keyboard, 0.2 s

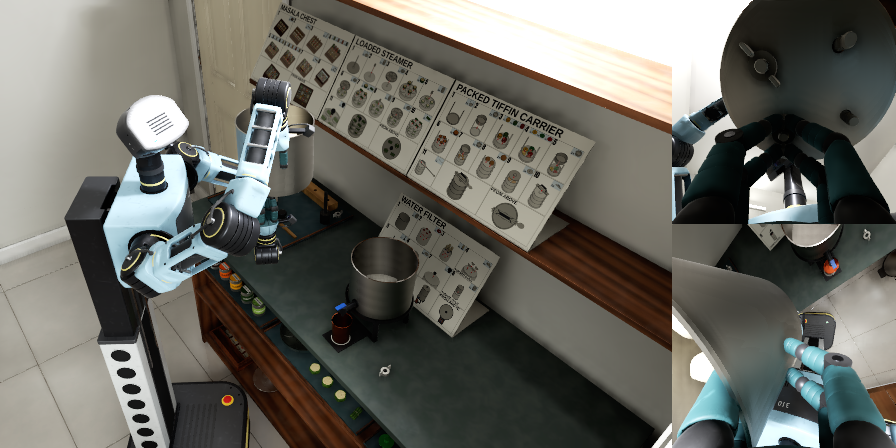R -116 706 1129, -2 95 30, 7 30 -95, 0, tips 18 -7 129, 19 7 131, -19 8 131, -19 -5 130. L -158 835 1183, 0 -100 1, -37 1 93, 0, tips 18 7 131, 19 -8 131, -19 -8 130, -19 7 130. Base. Camera 1317, 3 62 78, 100 -5 0

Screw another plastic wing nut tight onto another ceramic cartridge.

L> f3 q7
